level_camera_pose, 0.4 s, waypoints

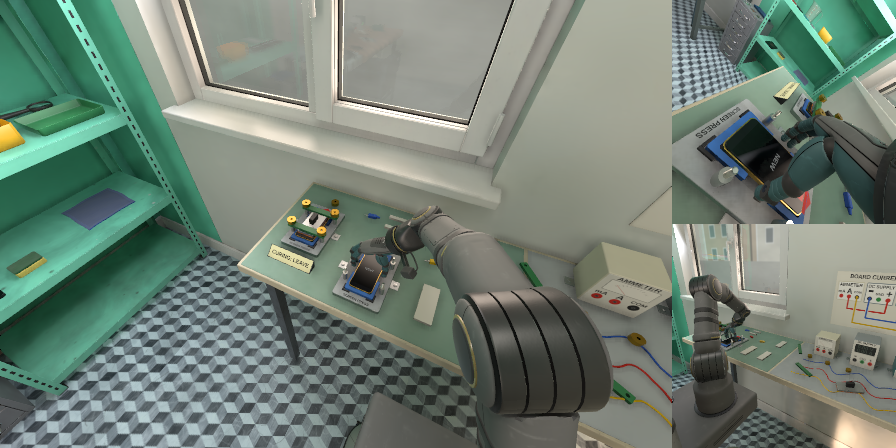R 84 559 397, 0 100 0, -89 0 46, 66, tips 13 0 104, 18 78 105, 3 78 105. Base. Head 26 45. Camera 593, 0 71 70, 100 0 0
R521640349500600500411500546066t500500500i500500500m500500500 B500500500 E500500

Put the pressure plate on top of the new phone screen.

R526627346500600500411500546066t500499500 E499500
